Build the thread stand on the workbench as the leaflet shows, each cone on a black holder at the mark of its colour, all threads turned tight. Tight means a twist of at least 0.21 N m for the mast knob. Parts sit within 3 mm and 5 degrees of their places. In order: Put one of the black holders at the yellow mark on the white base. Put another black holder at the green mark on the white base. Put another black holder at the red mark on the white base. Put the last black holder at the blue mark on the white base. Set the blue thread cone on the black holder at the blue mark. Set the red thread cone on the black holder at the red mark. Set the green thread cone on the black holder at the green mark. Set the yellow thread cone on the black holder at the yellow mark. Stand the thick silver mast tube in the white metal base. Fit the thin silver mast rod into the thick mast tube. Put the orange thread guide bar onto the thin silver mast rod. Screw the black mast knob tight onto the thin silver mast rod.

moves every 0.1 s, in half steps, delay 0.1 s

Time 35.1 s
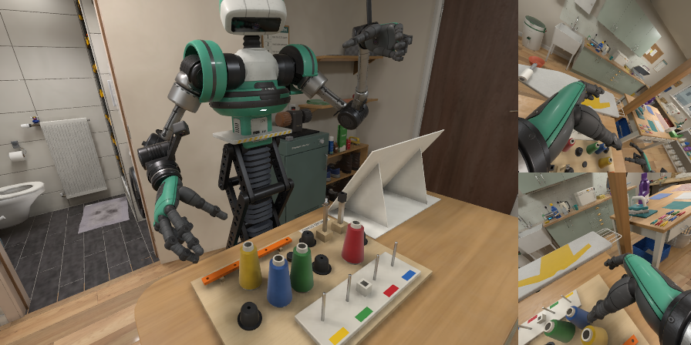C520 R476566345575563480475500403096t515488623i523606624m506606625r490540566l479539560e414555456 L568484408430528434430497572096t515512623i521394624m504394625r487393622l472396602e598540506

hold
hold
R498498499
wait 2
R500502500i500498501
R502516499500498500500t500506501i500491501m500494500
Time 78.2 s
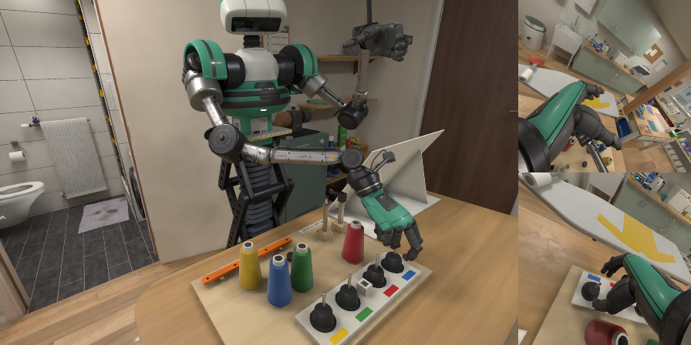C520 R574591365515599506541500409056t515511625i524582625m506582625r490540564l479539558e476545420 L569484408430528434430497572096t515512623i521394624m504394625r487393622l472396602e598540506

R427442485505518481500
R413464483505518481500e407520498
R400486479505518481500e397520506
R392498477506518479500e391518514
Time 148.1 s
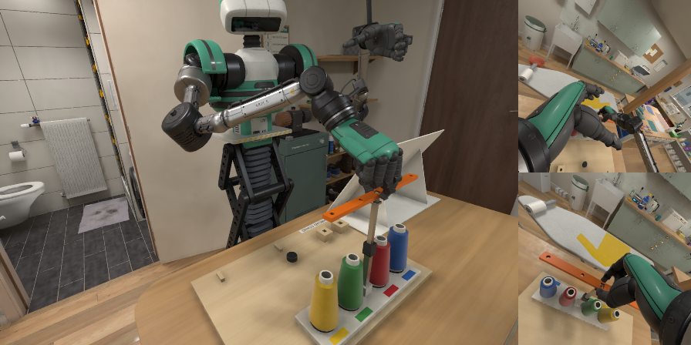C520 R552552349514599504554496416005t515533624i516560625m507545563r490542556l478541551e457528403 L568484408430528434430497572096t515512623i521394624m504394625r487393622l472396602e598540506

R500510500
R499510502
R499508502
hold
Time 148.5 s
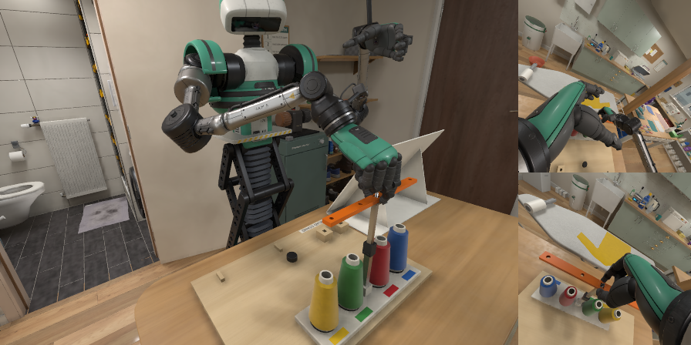C520 R552554349514599504554496416005t515533624i516560625m507545563r490542556l478541551e457529404 L568484408430528434430497572096t515512623i521394624m504394625r487393622l472396602e598540506

R500502500
hold
R500500500
Rt502511497i502488496
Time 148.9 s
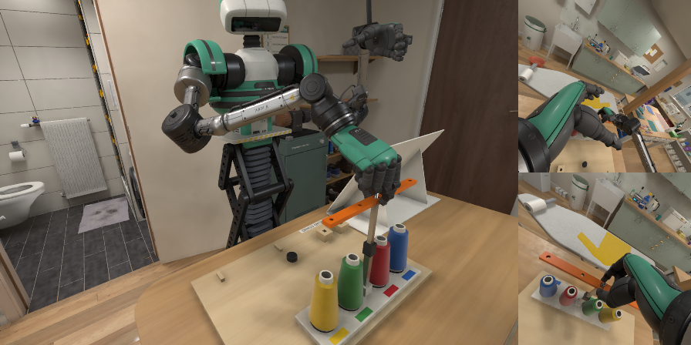C520 R552554349514599504554496416005t515533624i516560625m507545563r490542556l478541551e457529404 L568484408430528434430497572096t515512623i521394624m504394625r487393622l472396602e598540506

Rt501504499i501496499
R500500500500502500500t500499500i500501500
Ri500501500
R500498500500500500500t500498500i500501500
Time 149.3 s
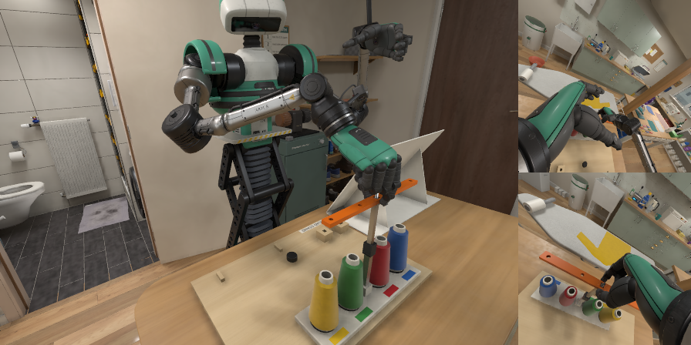C520 R552554349514599504554496416007t516531624i516562625m507545563r490542556l478541551e457529404 L568484408430528434430497572096t515512623i521394624m504394625r487393622l472396602e598540506

Rt500498500i500502500
Rt500494500i500506500m500500502r500499501l500499501
Ri499506500r500497503l500499504
Rm500498507r500498506l500499503
R500496500i500502500m500498508l501499506
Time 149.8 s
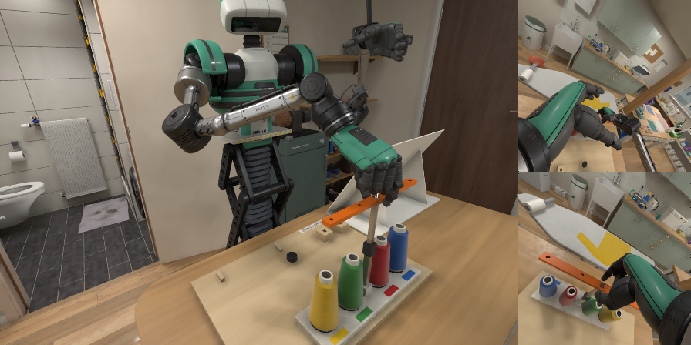C520 R552554349514599504554496416016t516525624i515568625m507545564r490540558l478540554e457529404 L568484408430528434430497572096t515512623i521394624m504394625r487393622l472396602e598540506

R498480499t499493501i500507500m500498505r500500503l501499504
R493462502m499500502r500500502l501499504
R482454512499498502500t500495500m499501503r500500502l500500502
R468460527499494504500r500500502
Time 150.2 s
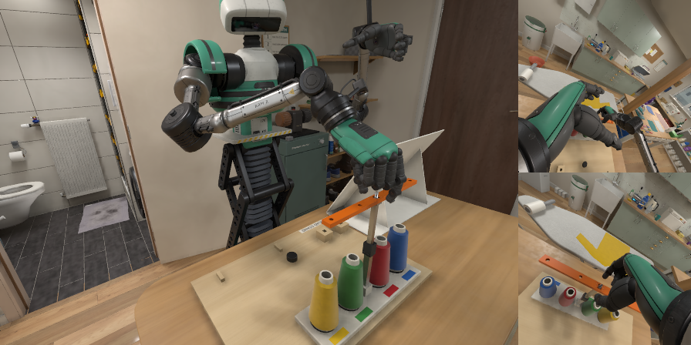C520 R551549350514599504554496416024t515519625i515575626m506542571r490540563l479539559e456527403 L568484408430528434430497572096t515512623i521394624m504394625r487393622l472396602e598540506

R452488547499492504500r500500502
R439522564498490506500
R437554566498486506500
R443574557498486506500e422516522
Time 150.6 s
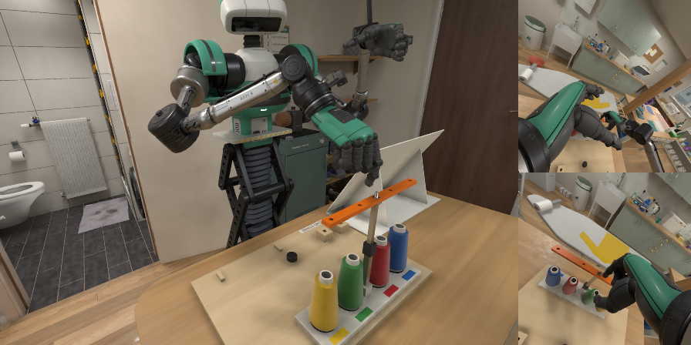C520 R541549360511599503559496419026t515519624i515576626m506543574r490540565l478539559e442530405 L568484408430528434431497572096t515512623i521394624m504394625r487393622l472396602e598540506

R450586549500486508500
R453590545500486508500
R455592544498486506500
R455592544498486506500
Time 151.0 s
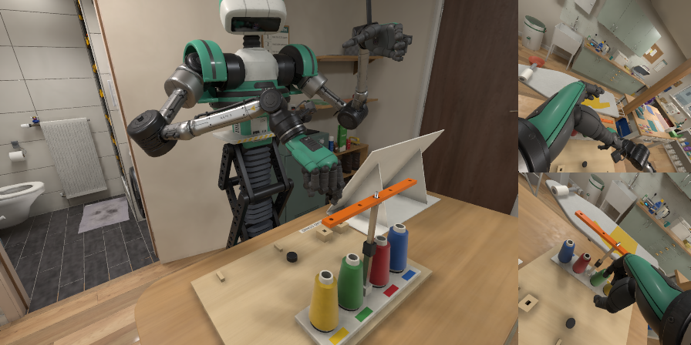C520 R530567370505600502567498426026t515519624i515576626m506543574r490540565l478539559e428533411 L568484408430528434430497572096t515512623i521394624m504394625r487393622l472396602e598540506

R454592541498488506500
R455590538498488506500
R459584528498490506500
R467574514499492504500
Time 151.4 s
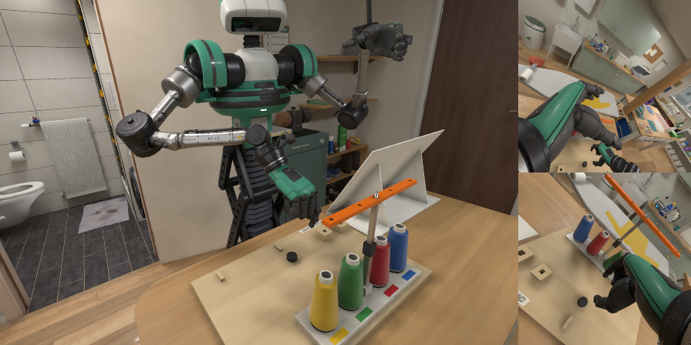C520 R521586379500600501574500433026t515519624i515576626m506543574r490540565l478539559e419534417 L568484408430528434430497572096t515512623i521394624m504394625r487393622l472396602e598540506

R482560506499494502500
R493546502
R500524500
hold
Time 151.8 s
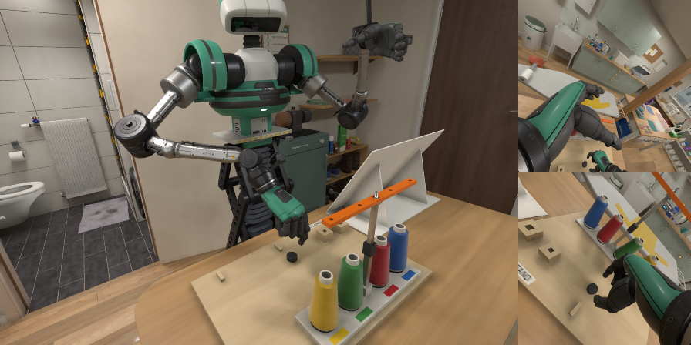C520 R517597380499600500576501435026t515519624i515576626m506543574r490540565l478539559e418535419 L568484408430528434430497572096t515512623i521394624m504394625r487393622l472396602e598540506

hold
hold
R501514498
R501530496498502501500
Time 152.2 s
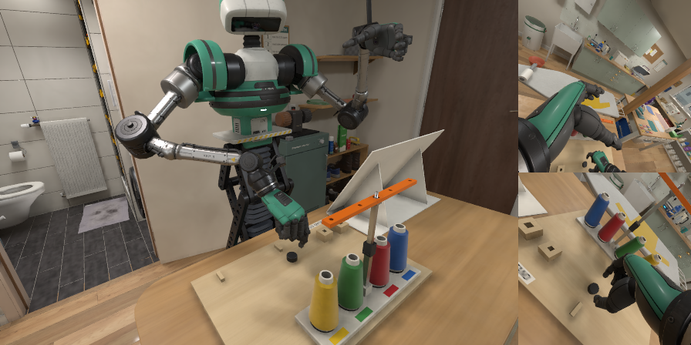C520 R517599379499600500576501435026t515519624i515576626m506543574r490540565l478539559e419536419 L568484408430528434430497572096t515512623i521394624m504394625r487393622l472396602e598540506

R501540498
R501540498
R501536498e508508502
R498528499
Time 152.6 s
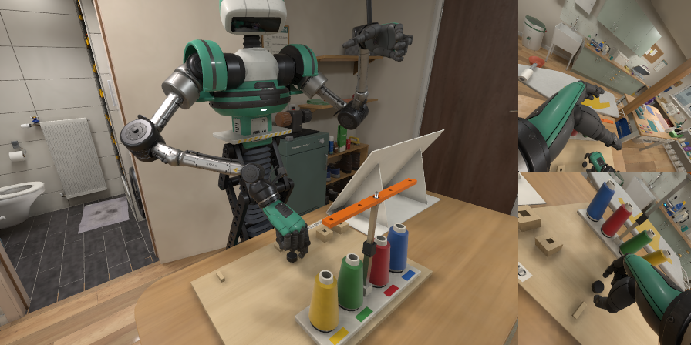C520 R517608379498600499576501435026t515519624i515576626m506543574r490540565l478539559e421539420 L568484408430528434430497572096t515512623i521394624m504394625r487393622l472396602e598540506

R500516500
hold
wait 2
R499500498500502500500t500505500i500495500
hold
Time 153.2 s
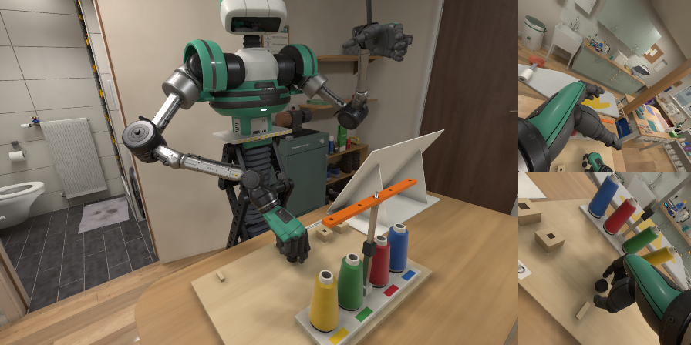C520 R517610379498600499576501435026t515519624i515576626m506543574r490540565l478539559e421540421 L568484408430528434430497572096t515512623i521394624m504394625r487393622l472396602e598540506

R500502500i500494500
R500502500t500503500i500494500
R500502500500498500500t500503500i500494500
Rt500503500i500494500
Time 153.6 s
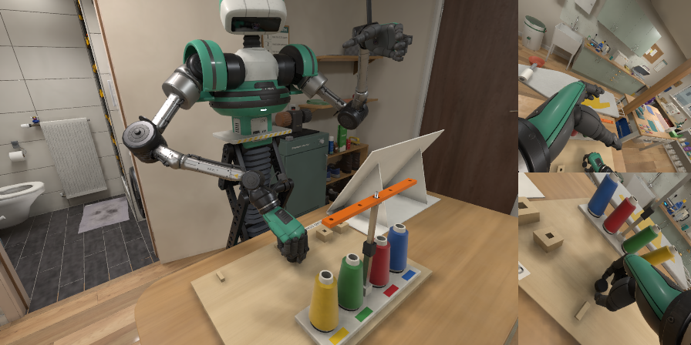C520 R517610379498600499575501434017t515524624i515568626m506543574r490540565l478539559e422540421 L568484408430528434430497572096t515512623i521394624m504394625r487393622l472396602e598540506

Rt500503500i500494500
Rt500501500i500499499
R500498500500502500500t500505499i501494498
Rt500510498i501489497m500500497r500501498l501500498
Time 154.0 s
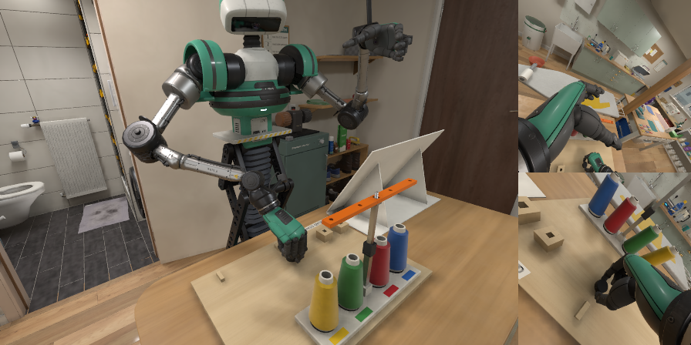C520 R517610379498600499576501435014t515525624i515565626m506543574r490540565l478539559e422540421 L568484408430528434430497572096t515512623i521394624m504394625r487393622l472396602e598540506

Rt501514496i502486496r500500497
Rm500500497r500500497l501500497
Rt501515496i502486496m500500497r500500497
Rm500500497r500500497l501500498
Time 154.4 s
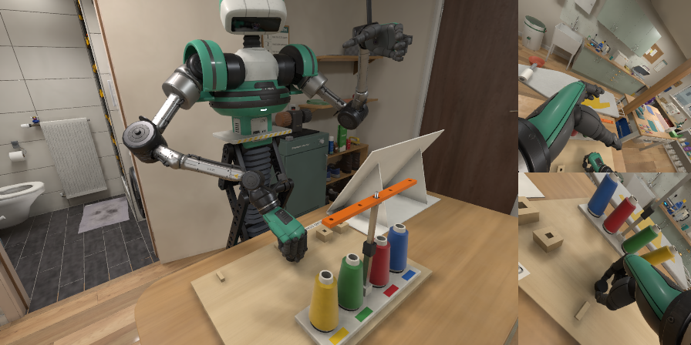C520 R517610379498600499575501434012t515527624i516563625m506544571r490540562l479539557e422540421 L568484408430528434430497572096t515512623i521394624m504394625r487393622l472396602e598540506

R500496500m500500497r500500497l500500498
R502480501
R504460499m500500497r500501497l500500498
R515440498500492500500
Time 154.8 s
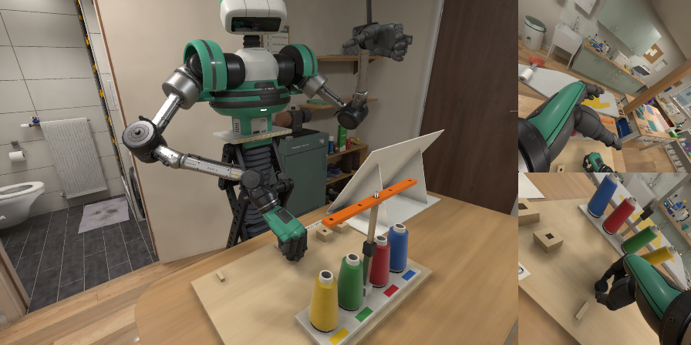C520 R518608379498600499575501434012t515527624i515563625m506544567r490540559l479540554e421539420 L568484408430528434430497572096t515512623i521394624m504394625r487393622l472396602e598540506

R526428497500484500500t502514497m500500497l500501498
R532420490500478500500
R534416482499474502500m500501498r499501499l500501498
R538406475499472502500
